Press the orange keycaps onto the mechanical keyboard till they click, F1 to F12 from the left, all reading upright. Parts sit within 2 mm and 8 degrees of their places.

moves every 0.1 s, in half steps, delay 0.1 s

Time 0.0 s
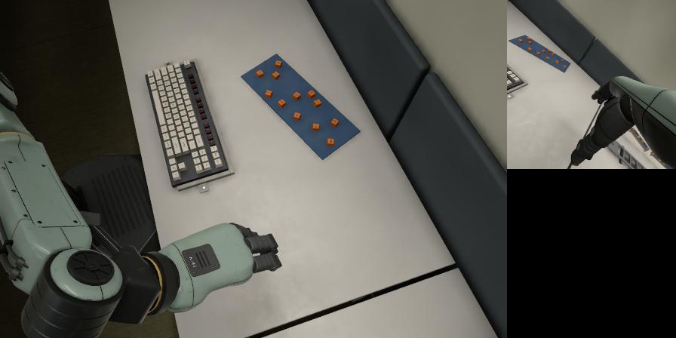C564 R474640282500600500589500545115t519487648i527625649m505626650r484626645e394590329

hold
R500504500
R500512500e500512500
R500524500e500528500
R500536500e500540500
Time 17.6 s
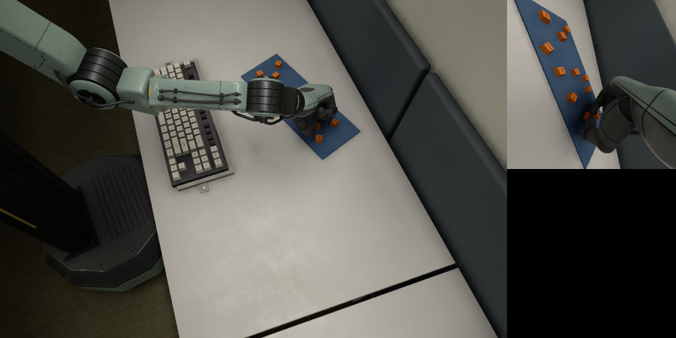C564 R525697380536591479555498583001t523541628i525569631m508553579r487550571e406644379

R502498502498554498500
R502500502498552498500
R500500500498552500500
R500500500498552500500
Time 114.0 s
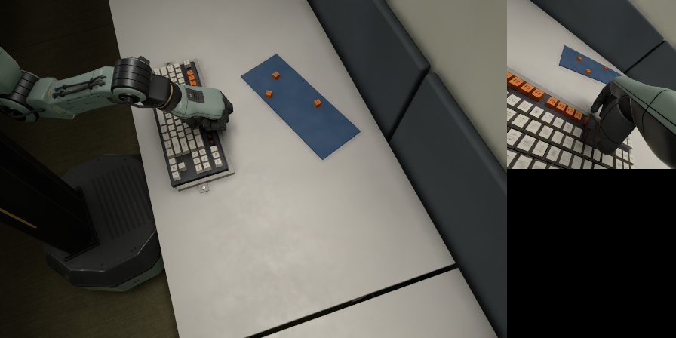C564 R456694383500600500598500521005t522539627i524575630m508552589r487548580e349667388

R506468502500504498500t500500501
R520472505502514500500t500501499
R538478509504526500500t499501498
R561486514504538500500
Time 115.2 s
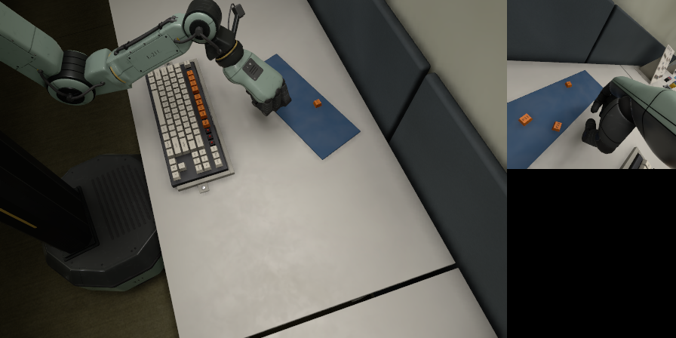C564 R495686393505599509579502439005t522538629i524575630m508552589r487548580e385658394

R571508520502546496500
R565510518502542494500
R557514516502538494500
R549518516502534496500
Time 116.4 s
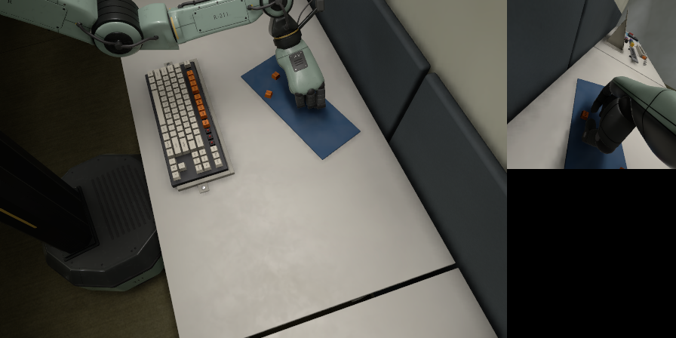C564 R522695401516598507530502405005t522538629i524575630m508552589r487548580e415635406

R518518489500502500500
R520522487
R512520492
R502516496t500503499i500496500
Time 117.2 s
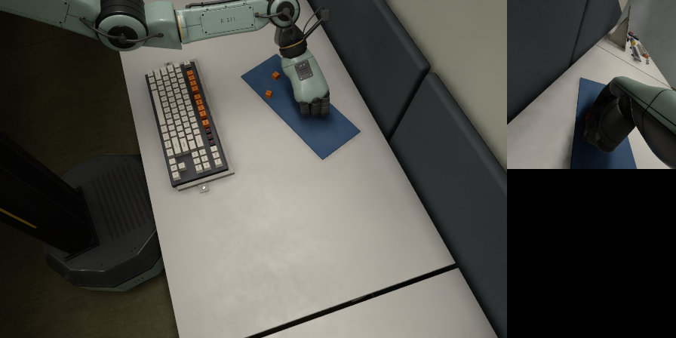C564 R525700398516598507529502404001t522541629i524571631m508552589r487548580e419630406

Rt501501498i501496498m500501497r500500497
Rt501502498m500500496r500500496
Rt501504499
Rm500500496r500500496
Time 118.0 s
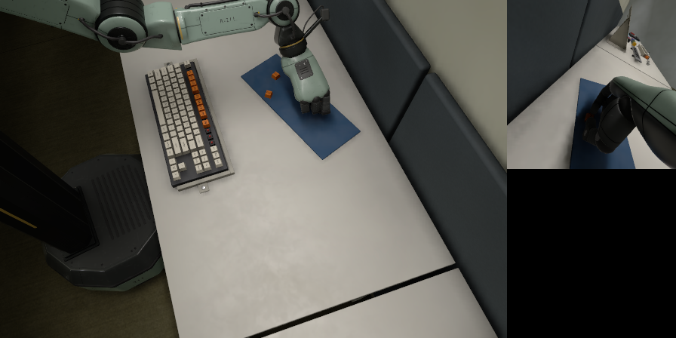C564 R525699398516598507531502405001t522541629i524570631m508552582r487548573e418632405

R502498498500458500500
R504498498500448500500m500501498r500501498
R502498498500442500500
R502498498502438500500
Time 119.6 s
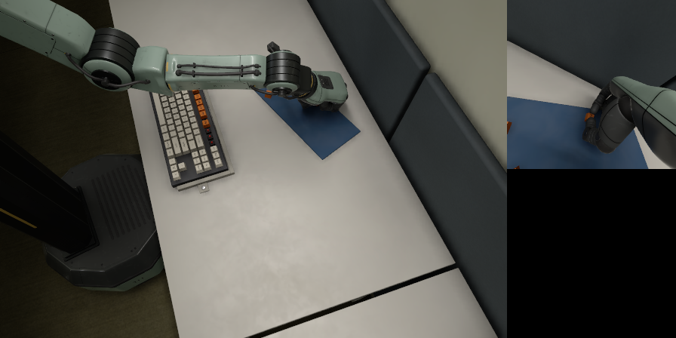C564 R526699399494599516596502526002t522541629i524570631m508553578r487550570e416636384

R500504500500498500500t500502499i500497499
R500502500t500501500i500499500
Rt500499500i500501500
hold
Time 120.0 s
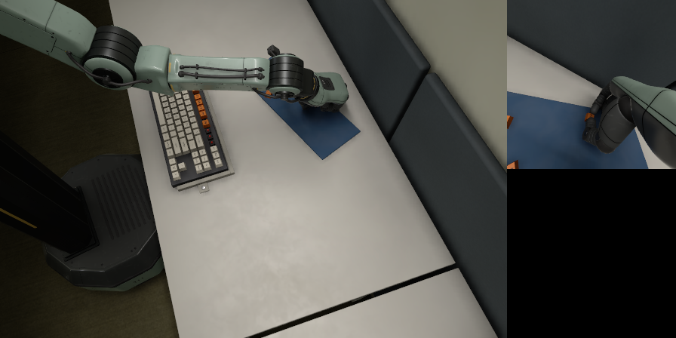C564 R526700398493599516596502530002t522541629i524570631m508553578r487550570e417634383

Rt500498500i500502500
Rt500497500i500504500m500499504r500499503
Rt500498500m500500507r500499506
Rm500499508r500499507
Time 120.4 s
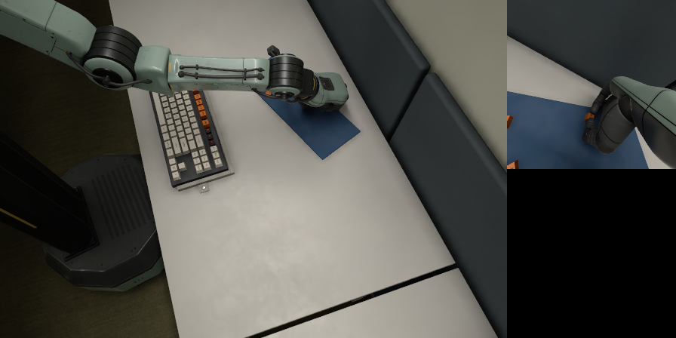C564 R526700398493598516596502529005t522539629i524573631m508553579r487550570e417634383

Ri499500500m500500507r500499506
Rr500499504
Rm500500503
Rt500501500
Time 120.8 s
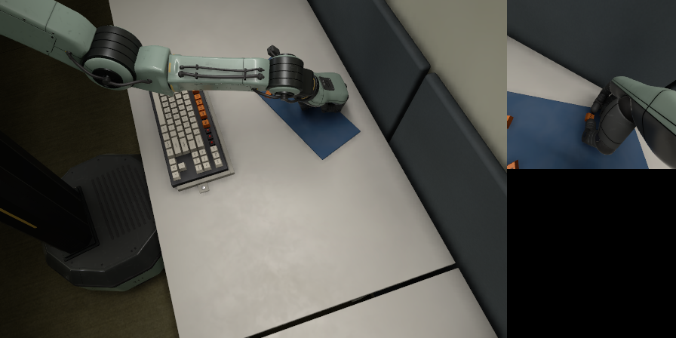C564 R526700398493598516596502529006t522538629i524575631m508552588r487548578e417634383

Rr500500501
R500498500
R500490500
R498484500500502500500
R498484500500508500500
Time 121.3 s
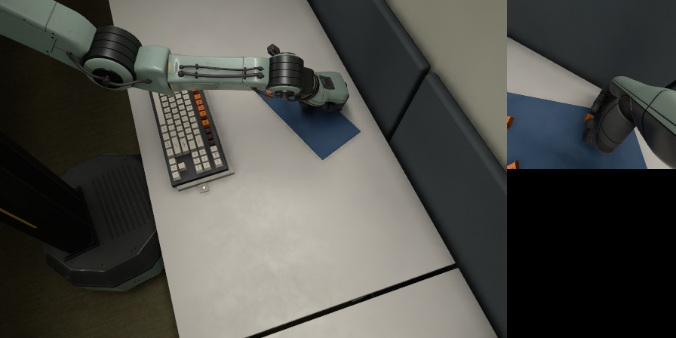C564 R526698398493598516596502529005t522539629i524574631m508552589r487548580e417634383

R498488502500518500500
R496492502500532500500
R494494502500544500500
R492496502500552500500
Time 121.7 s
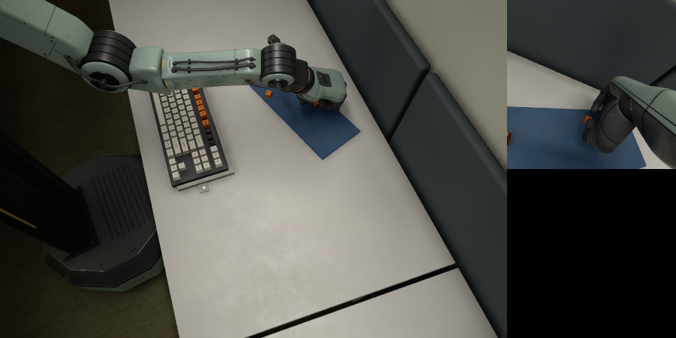C564 R526696399496598517599502511005t522539629i524574631m508552589r487548580e413639385

R492498502500556500500
R492500504498558500500
R494500504498558500500
R494500504498558500500
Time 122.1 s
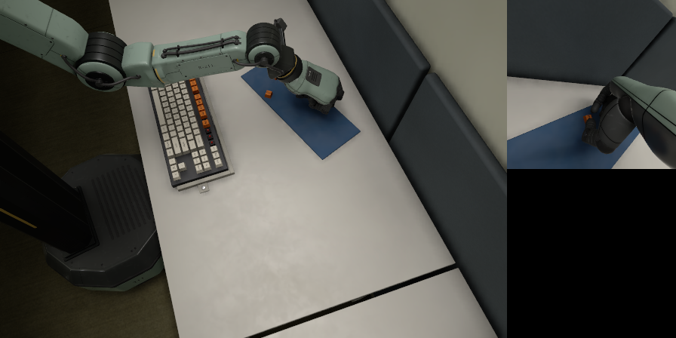C564 R524696399504598517595502468005t522539629i524574631m508552589r487548580e406645391

R492500504498558500500
R492500504498558500500
R492500506498562500500
R492500506498564502500
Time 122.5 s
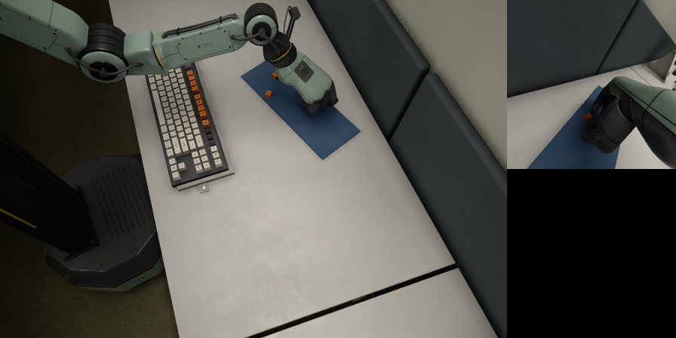C564 R523695399511598514572502430005t522539629i524574631m508552589r487548580e406645397

R494500506500560502500
R496496506500552500500
R496496504498538502500
R496498502498524502500
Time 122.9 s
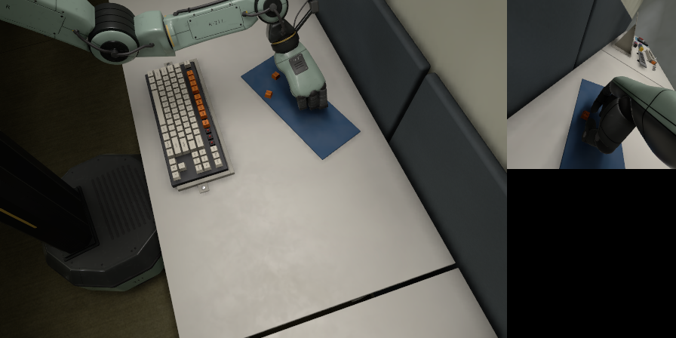C564 R522695401517598509536502407005t522539629i524574631m508552589r487548580e412639404

hold
hold
hold
R512510494500502502500
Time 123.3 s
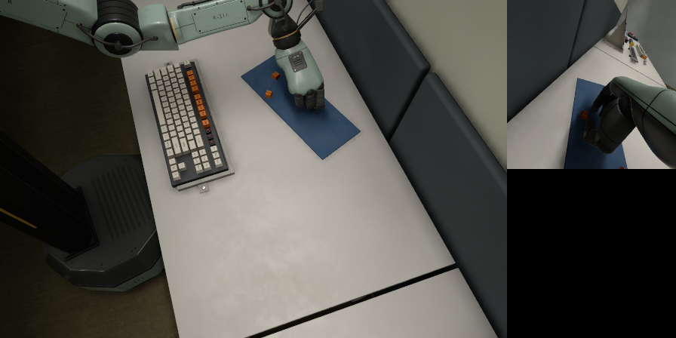C564 R521695401516598507530502405005t522539629i524574631m508552589r487548580e415635406

R524520487
R520520489500500500500
R508518494t500501500i500498499
R500512498t500504500i501494500
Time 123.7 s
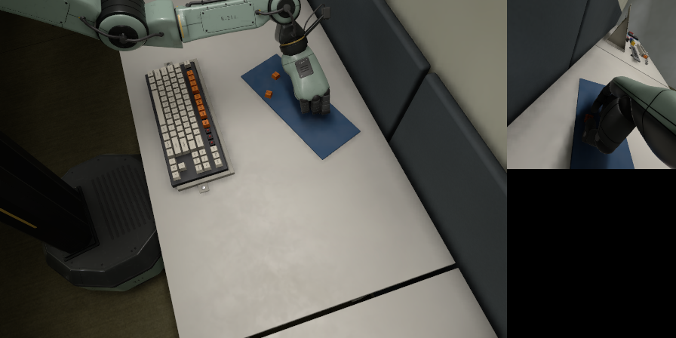C564 R525699399516599507529502404005t522539629i524574631m508552589r487548580e419631406

hold
R500502500t500504500i501495500
Rt500499499i500499499
Rt500502498i500497497m500500498r500501498
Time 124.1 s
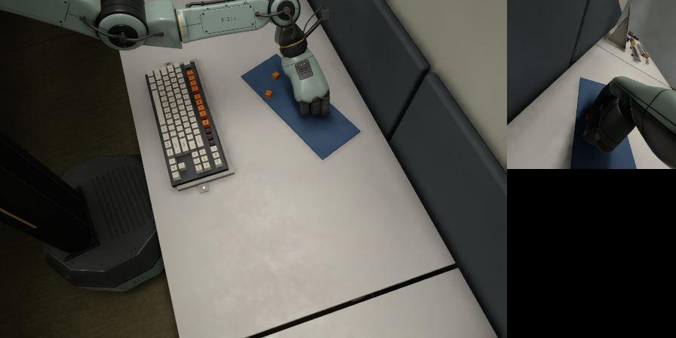C564 R525700399516598507529502404001t522541629i524570632m508552589r487548580e420630406

Ri501496497m500500496r500500496
Rt501504499
Ri501496499m500500496r500500496
R498486500m500500496r500500497
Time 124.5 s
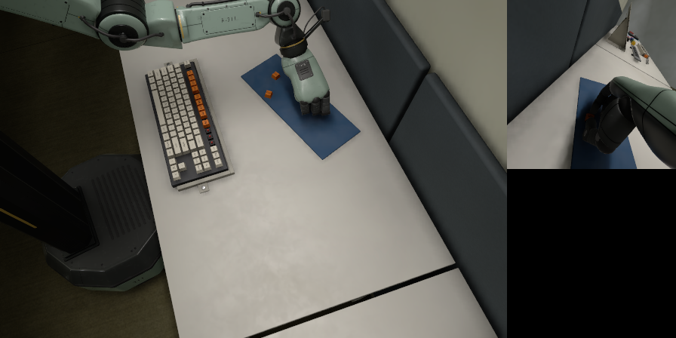C564 R525700398516598507529502404001t522540628i525570630m508552586r487548576e420630406

R498462500m500500496r500500497
R494450498500494500500m500500496r500501497
R482454495500488500500
R470466489500482500500m500501497r500501498
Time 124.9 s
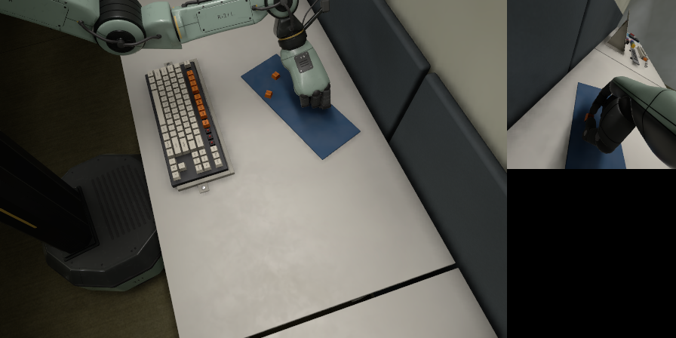C564 R524692398516598507532502405001t523541629i525570631m508552580r487549572e417633405

R459478485500476500500r500501498
R451486484500472500500
R449488484500470500500
R441492482500464502500
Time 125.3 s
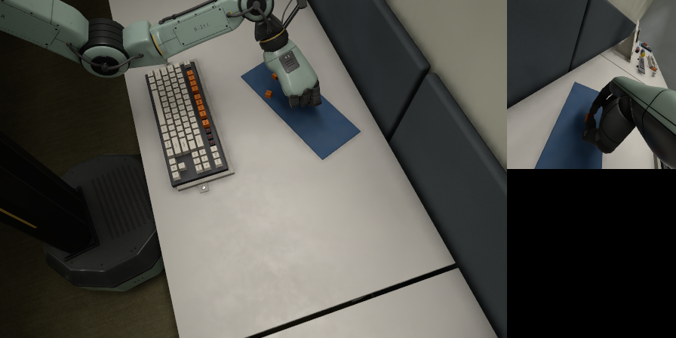C564 R514687395515598510549502413002t523541629i525570631m508553578r487550570e406645401

R431498478500458502500
R423500475500454500500
R411500471500448500500
R401502469500442500500
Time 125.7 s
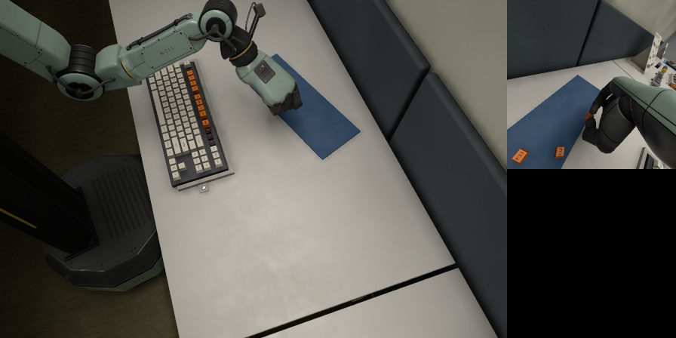C564 R499686391510599514574501433002t523541629i525570631m508553578r487550570e388656394

R399502470502440500500
R399502470502440502500
R401506469500440502500
R405510471500442502500
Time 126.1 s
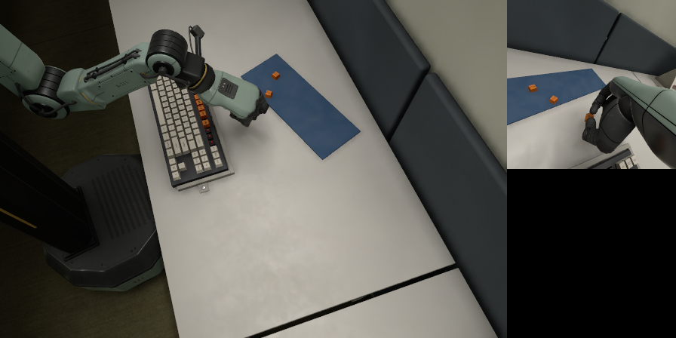C564 R476686384504599517596501473002t523541629i525570631m508553578r487550570e367664388

R413512475502448502500
R425516479502456502500
R447520486500468502500
R470520491500480502500
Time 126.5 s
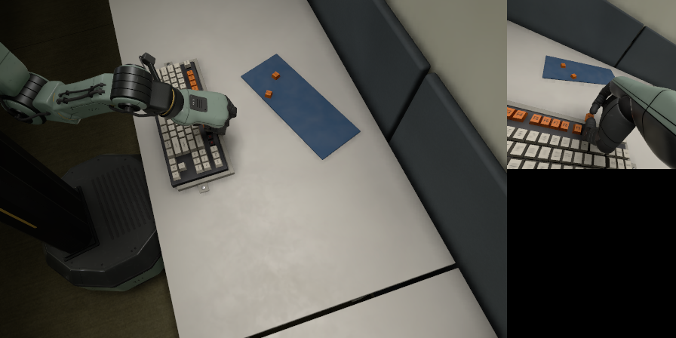C564 R458689379498599517600501509002t523541629i525570631m508553578r487550570e355667386

R486516494
R496506496500496502500
R500500500
hold
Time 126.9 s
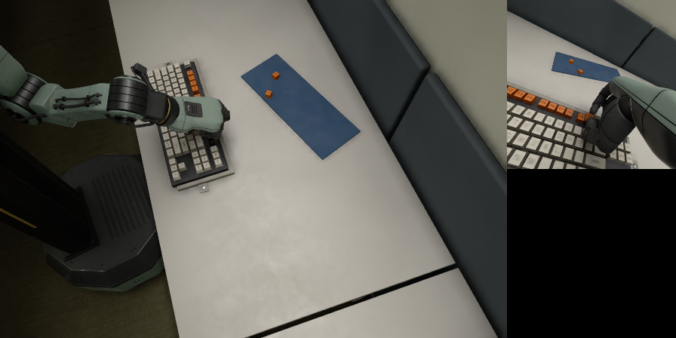C564 R455692378496599516599502516002t523541629i525570631m508553578r487550570e353667386

hold
R502506498
R502512498t500503498i500497498
R502512498t500501499i500499499
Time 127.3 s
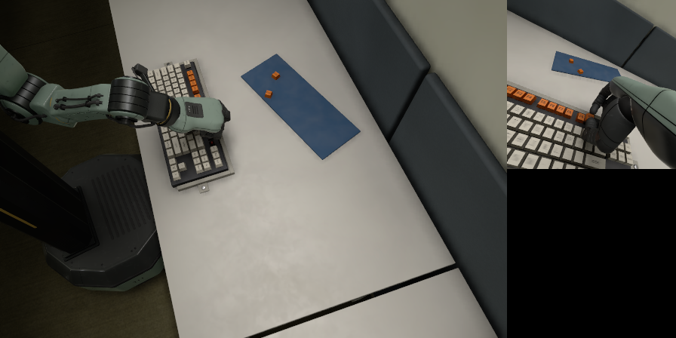C564 R455692378496599516599502516002t523541629i525570631m508553578r487550570e353667386

R500510500t500499500i500501500
R500508500
Rt500499500i500501500
Rt500498500i500503500m500500501r500500501
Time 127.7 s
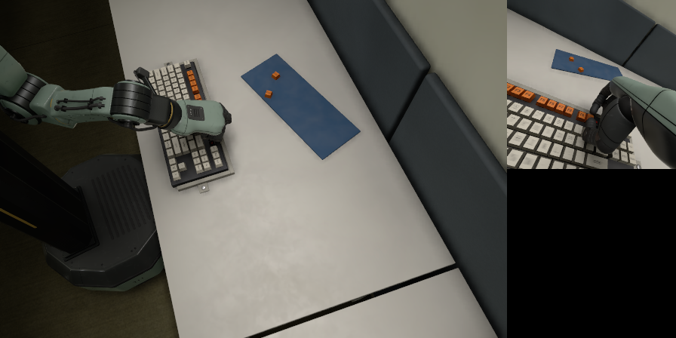C564 R455695378495599516599502516003t522540629i525571631m508553578r487550570e353667386

Rt500497500i499504500m500499504r500499503
Rt500499500m500500507r500499506
Rm500500507r500499507
Rm500500506r500499506
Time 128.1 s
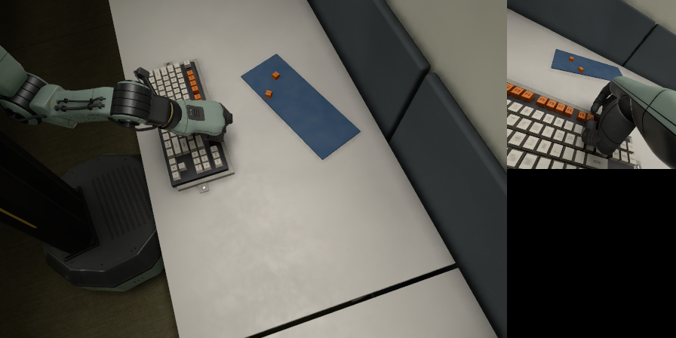C564 R455695378496599516599502516006t522538629i524574631m508553584r487549574e353667386

R500492502492496498500
R500484502484490495500m500500503r500500502
R506488506480492493500
R514498510480496495500
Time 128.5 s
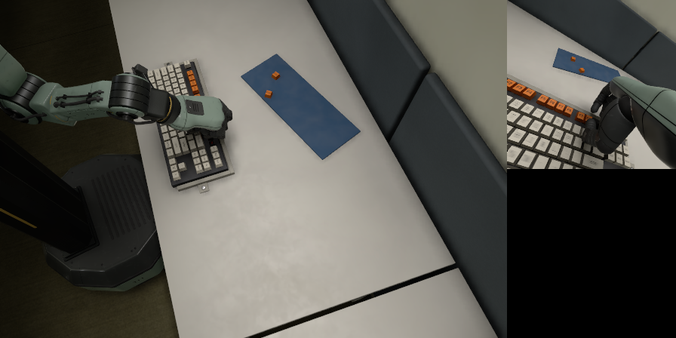C564 R456693378498600508598501520006t522538629i524575631m508552589r487548579e352667386

R512508508486498496500
R504516502
R500524500
R498526500
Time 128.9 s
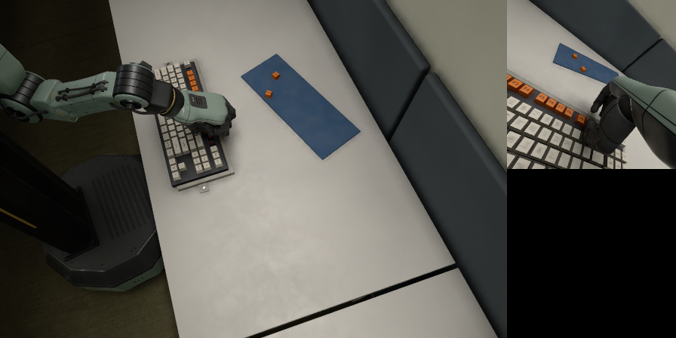C564 R458694378500600500598500521006t522538628i524575631m508552589r487549579e352667387

R500526500t500500502
hold
Rt500499504
Rt500499505
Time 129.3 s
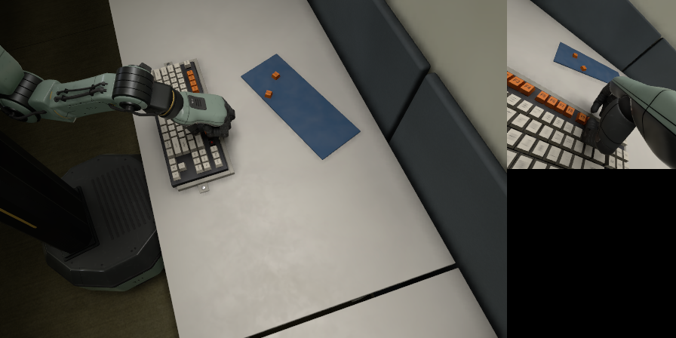C564 R457695378500600500598500521005t522539625i524575631m508552589r487549579e351667387

R502520502t500499506
R502506502
R502488500
R504478502t500498504
R506472506500498498500
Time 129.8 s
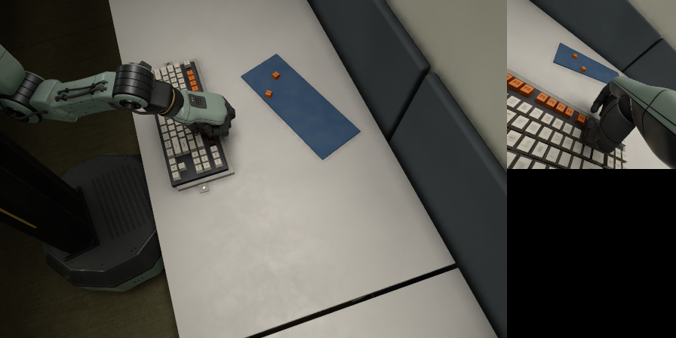C564 R458694378499600500598501521005t522539630i524575631m508552589r487549579e352667387

R517472517500494498500t500500498
R531476533500488500500
R554484552500482502500
R570488570500478500500t500500499
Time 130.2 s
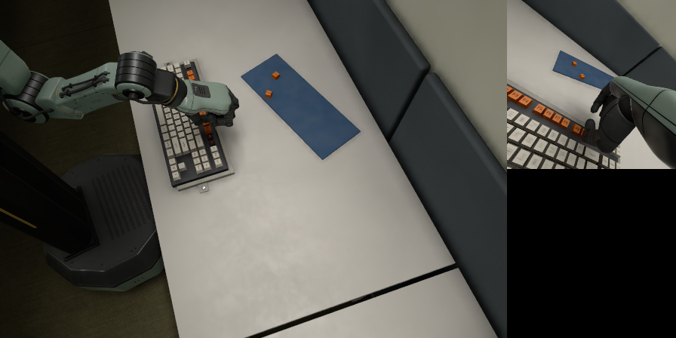C564 R462688382500600500597500526006t522538630i524575631m508552589r487549579e357666387

R579492579502476500500
R583498585502474500500
R585504587502472498500
R585510585502472498500
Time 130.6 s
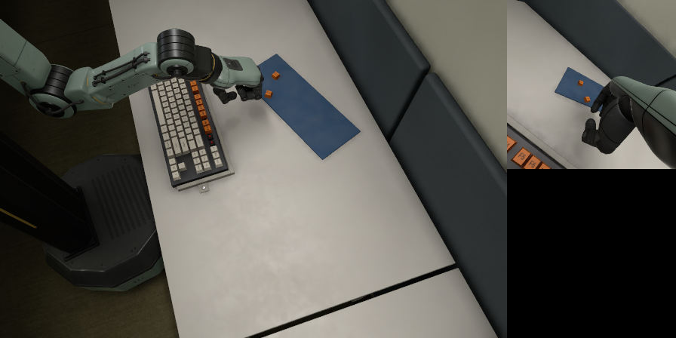C564 R478687399499600500590501543006t522538629i524575631m508553589r487549579e375662388

R575516575502476498500
R562522562502480498500
R544528542502486498500
R525532527502492496500
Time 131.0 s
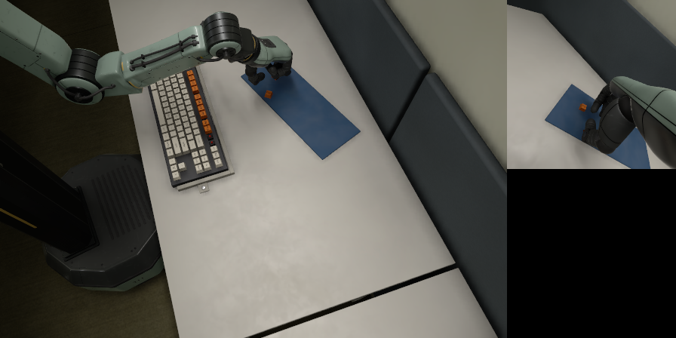C564 R495690416499600500581501559006t522538629i524575631m508553589r487549579e391655391

R510524512500496496500
hold
hold
hold
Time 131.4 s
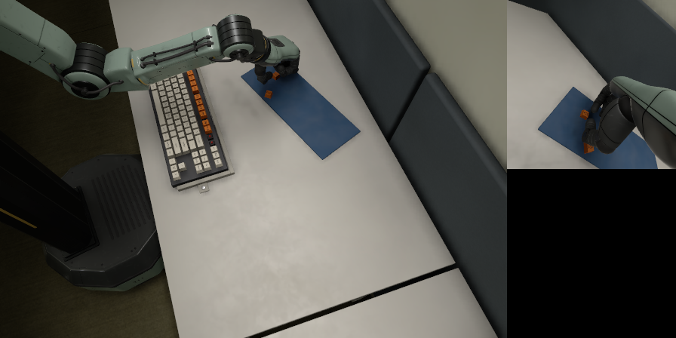C564 R498695420500600500578500563006t522538629i524575631m508553589r487549579e394653392

R504512512
R509522522
R509522518
R504518508t500501500i500498500
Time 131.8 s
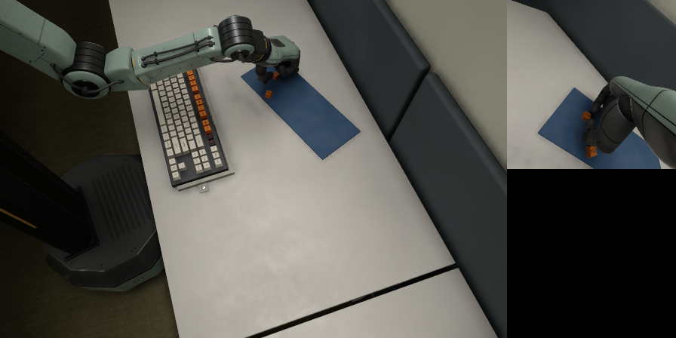C564 R499697422500600500578500563006t522538629i524575631m508553589r487549579e394653393

R502512500t500505500i501494500
R500506498
Ri501494500
Rt500499499i500498499
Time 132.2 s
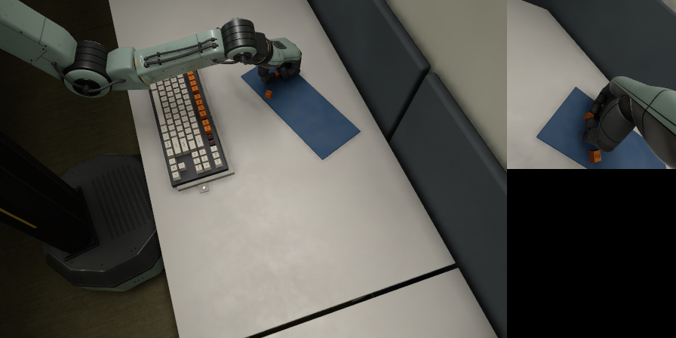C564 R500700423500600500578500563001t522541629i524571631m508553589r487549579e394653394

Rt500501498i500496497m500500499r500500499
Rt501503498m500500496r500500496
R500496500t501504498i501496498
R500474500m500500496r500500496
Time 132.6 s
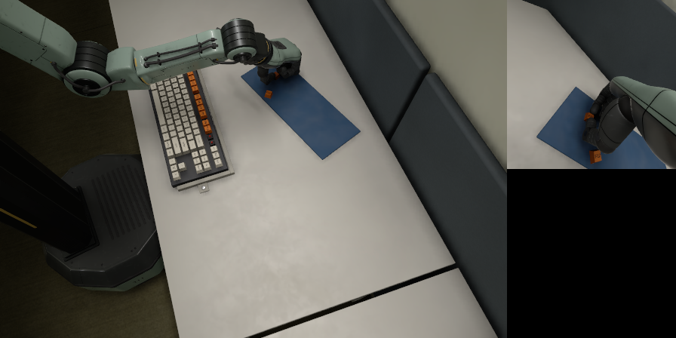C564 R500700423500600500578500563002t522540629i524570631m508553587r487549577e394653394

R498452498m500500496r500500497
R488448486500504500500m500500496r500500497
R475456471500508500500m500500496r500501497
R458468453502514502500
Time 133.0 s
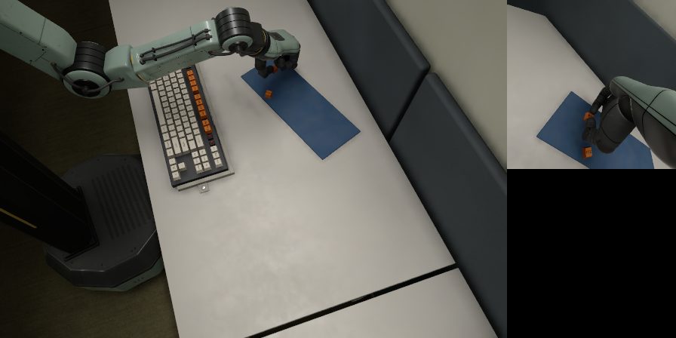C564 R498691421501600500579500561002t523540628i525570631m508553582r487549573e394653393

R446478436500518502500m500501497r500501498
R433490420500522502500
R425496413500524502500r499501498
R421500411500524502500
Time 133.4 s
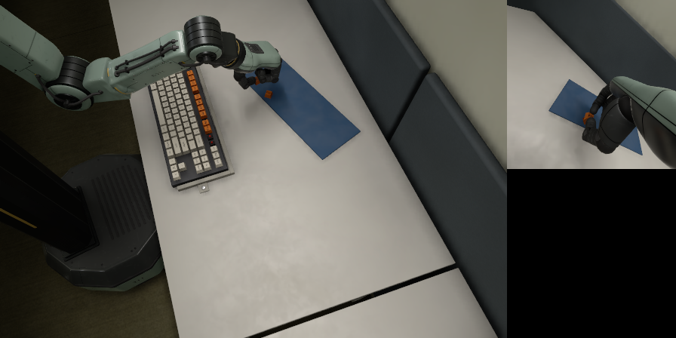C564 R485686406501600501587499548002t523540628i525570631m508554578r487550570e383659389

R421502411500526502500
R421508411498526502500
R423512413498524502500
R433514422498522502500
